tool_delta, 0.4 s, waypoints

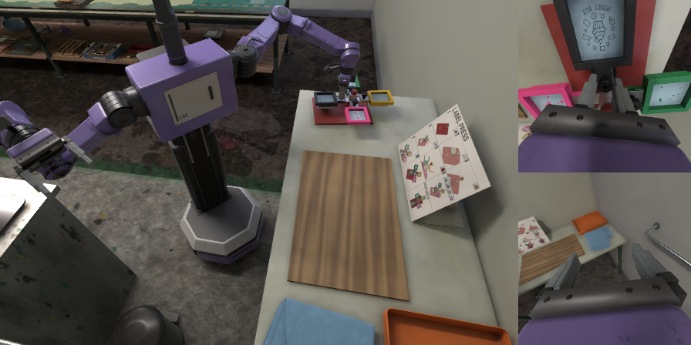R -457 490 409, 76 36 -54, -57 -3 -82, 94. L 361 875 1200, 1 100 0, 34 0 94, 30. Base. Camera 986, -4 77 63, 100 5 0

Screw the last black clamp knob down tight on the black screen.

R500500500 L500500500500500512488 B500500501
